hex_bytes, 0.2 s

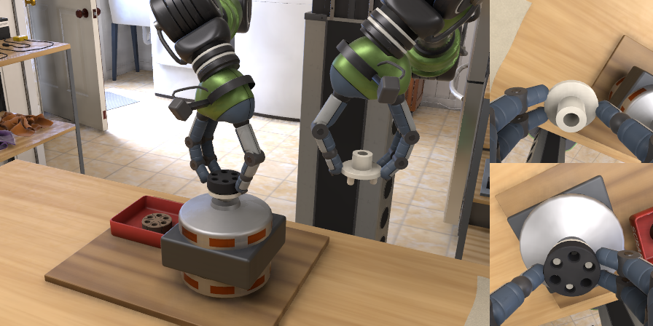R -25 326 714, 1 100 0, -73 1 68, 44, tips 0 -31 145, 12 30 146, -12 30 146. L 146 268 629, 0 100 0, -100 0 4, 42, tips 0 31 146, 12 -29 146, -12 -28 147. Base. Camera 504, 0 39 92, 100 -1 0

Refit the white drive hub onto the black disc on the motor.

8007FD811800800800C51800800800800800800800800800800800800800800800C88800800800800800800800800800800800800
